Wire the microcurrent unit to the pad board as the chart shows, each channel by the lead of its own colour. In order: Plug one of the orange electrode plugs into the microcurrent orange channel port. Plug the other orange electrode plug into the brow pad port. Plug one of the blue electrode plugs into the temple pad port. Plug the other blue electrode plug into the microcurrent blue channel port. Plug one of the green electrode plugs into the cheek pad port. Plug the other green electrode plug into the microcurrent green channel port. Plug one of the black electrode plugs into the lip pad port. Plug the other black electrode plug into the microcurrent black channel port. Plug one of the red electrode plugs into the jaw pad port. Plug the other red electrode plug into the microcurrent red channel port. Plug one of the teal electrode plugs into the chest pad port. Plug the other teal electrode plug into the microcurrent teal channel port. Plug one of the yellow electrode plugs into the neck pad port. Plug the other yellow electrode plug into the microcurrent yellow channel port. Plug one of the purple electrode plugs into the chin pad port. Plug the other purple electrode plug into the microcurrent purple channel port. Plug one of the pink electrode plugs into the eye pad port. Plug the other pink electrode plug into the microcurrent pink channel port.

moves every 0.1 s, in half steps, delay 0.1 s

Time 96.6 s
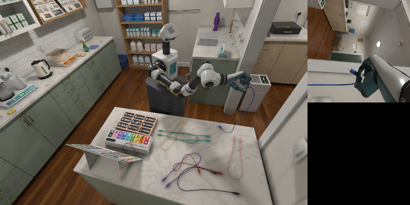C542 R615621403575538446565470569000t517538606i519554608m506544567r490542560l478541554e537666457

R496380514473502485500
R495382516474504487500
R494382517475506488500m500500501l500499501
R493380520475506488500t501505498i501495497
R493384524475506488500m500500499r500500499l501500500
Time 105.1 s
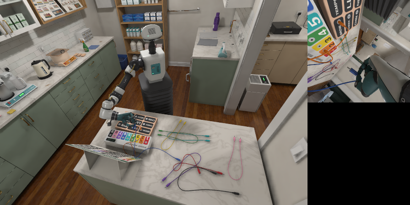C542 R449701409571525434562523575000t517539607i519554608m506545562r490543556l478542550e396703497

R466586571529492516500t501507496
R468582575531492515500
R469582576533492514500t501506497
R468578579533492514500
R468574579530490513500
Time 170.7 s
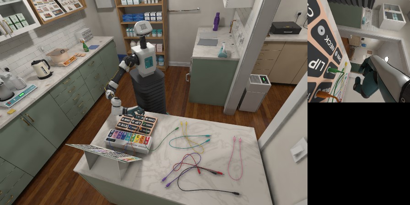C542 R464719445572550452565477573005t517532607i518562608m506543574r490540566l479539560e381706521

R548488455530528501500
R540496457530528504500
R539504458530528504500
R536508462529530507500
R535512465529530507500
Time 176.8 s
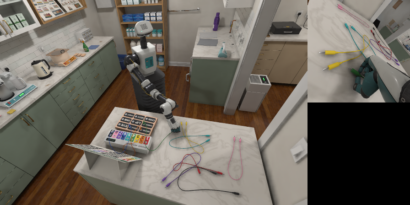C542 R523754435500600499555499417005t517532607i518562608m506543574r490540566l479539560e472710525

R501498502i500495500
Ri500495500
Rt501500498i501497498r500500499l500500499
Rt501504496i501494496m500500497r500500497l500500497
R502500504t501509494i502491494
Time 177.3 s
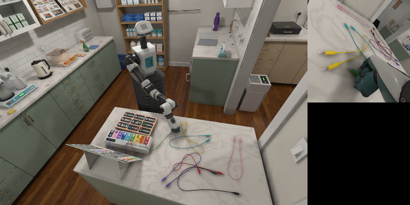C542 R523755434500600499555499417000t518536606i519555607m506543574r490540565l479539559e472710525

Rm500500497r500500497l501500497
Rt501510495i502490495m500500497r500500497l501501497
R499498503m500500497
Rm500500497r500500497l500500498
R499500503t501511495m500500497l500500498
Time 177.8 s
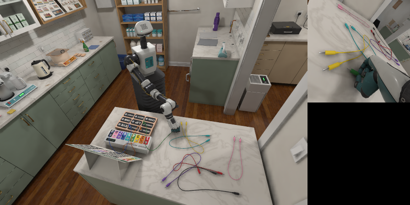C542 R523755434500600499555499417000t518537605i519553606m507543568r490540560l479540555e472710525

Rm500500497r500501497l500500498
hold
Ri502490495m500500497r500501498l500501498
hold
hold
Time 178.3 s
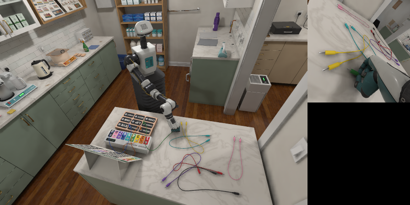C542 R523755434501600499555499417000t517538605i519553606m507543564r490541557l478540552e472710525

R499476503m500502499r499501499l500501499
R498454501
R489424488493492499500
R475414475487486498500
R454414459480478497500
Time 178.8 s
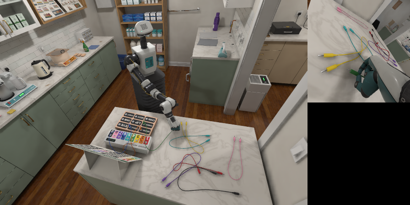C542 R522746433501600497557497418000t517538605i519553607m507545563r490542556l478542551e471710523

R443426451476472497500
R433440450474470498500
R429448450473468501500
R426454452474468503500
R421456452472468504500
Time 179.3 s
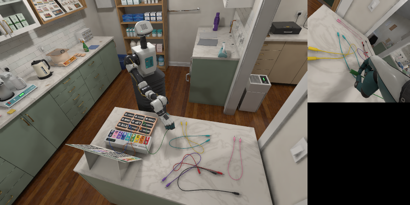C542 R508731420504597478574482436000t517538605i519553607m507545563r490542556l478542551e459711515

R417460452473470506500
R415462453472472507500
R411458451471472509500
R410454454471472509500
R407450455471472509500
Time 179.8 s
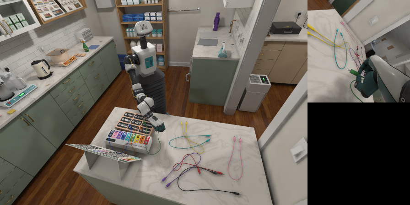C542 R485721406507589456590475464000t517538605i519553607m507545563r490542556l478542551e442708507

R407450460470474507500
R410450465469474510500
R413452470467476511500
R418458479468476513500
R419468485471476514500
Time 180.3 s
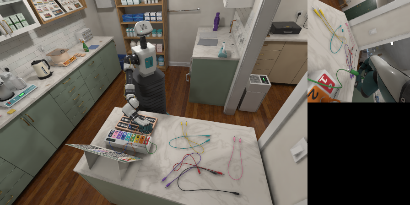C542 R464710396512576436597477490000t517538605i519553607m507545563r490542556l478542551e424703501

R422480495473474517500
R423492501476474518500
R426510511477472520500
R430522518481472520500
R441530521486476519500
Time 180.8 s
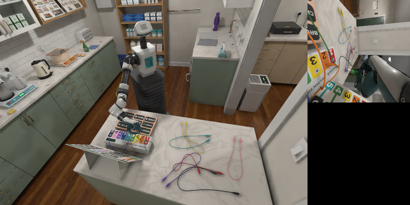C542 R448709395516565426599490513000t517538605i519553607m507545563r490542556l478542551e408700502

R456526520490482515500
R475518516494488510500
R488510511498492505500
hold
hold
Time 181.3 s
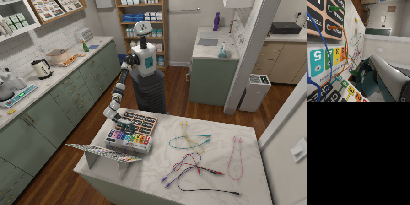C542 R440714398520562424597500525000t517538605i519553607m507545563r490542556l478542551e403700504

hold
R502510504
R505526504
R506546503
R506554503
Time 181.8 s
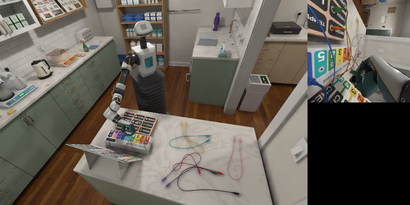C542 R440719398520562424597500525000t517538605i519553607m507545563r490542556l478542551e403701504

R504546503
R502528504
R500510504
hold
hold
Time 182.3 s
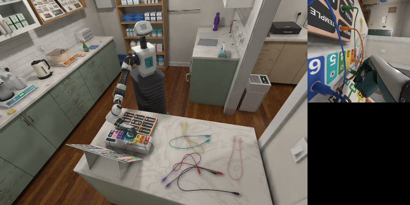C542 R441726398520562424597500525000t517538605i519553607m507545563r490542556l478542551e404703505

hold
R502500504495500498500
R505506504490500499500
R504512507490500499500
R503510505492500498500
R503510501
